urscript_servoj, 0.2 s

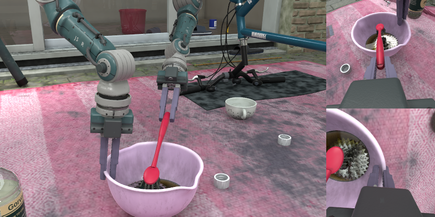R joints -19 38 4 73 38 -65 43, 136 -428 100, -10 -7 -99, -82 -56 12, 8. L joints 23 -6 -98 54 -22 -7 52, 180 -207 153, 18 -79 -58, -98 -22 0, 16. Torso joints 18. Camera 477 -952 470, -36 87 -35, 92 38 0
servoj([-0.3240, 0.6551, 0.0672, 1.2732, 0.6565, -1.1394, 0.7522]) # right
rq_move(230) # right
servoj([0.3947, -0.0972, -1.7119, 0.9412, -0.3759, -0.1293, 0.9151]) # left
rq_move(205) # left
set_torso([0.018])

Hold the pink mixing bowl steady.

servoj([-0.3240, 0.6537, 0.0602, 1.2761, 0.6463, -1.1445, 0.7563]) # right
rq_move(235) # right
servoj([0.3101, -0.1907, -1.5745, 0.7310, -0.4805, -0.0098, 0.8671]) # left
rq_move(255) # left
